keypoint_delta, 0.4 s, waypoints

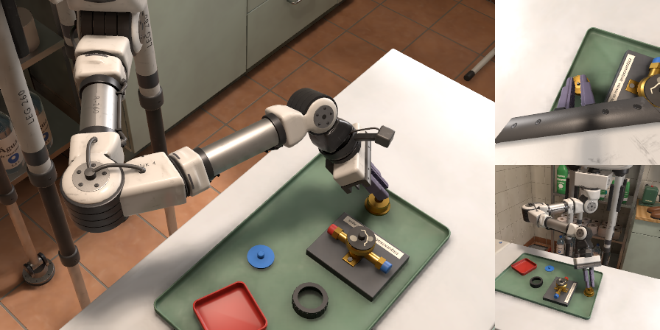R 246 956 758, 61 79 -8, -12 -1 -99, 12. Camera 1010, 1 76 65, 100 -1 0

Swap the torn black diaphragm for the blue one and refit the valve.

R500492500502501510499501490
